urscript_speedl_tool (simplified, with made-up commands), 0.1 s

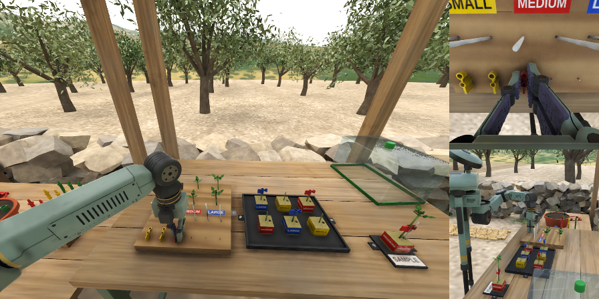R -152 454 306, 0 100 0, 100 0 -5, 9. Base. Camera 476, 0 46 89, 100 0 0

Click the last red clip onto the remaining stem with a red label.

speedl(in_tool([0.000, 0.000, -0.045, 0.00, 0.00, 0.00]), a=5)
rq_move(254)
set_base([0.000, 0.000, 0.00])
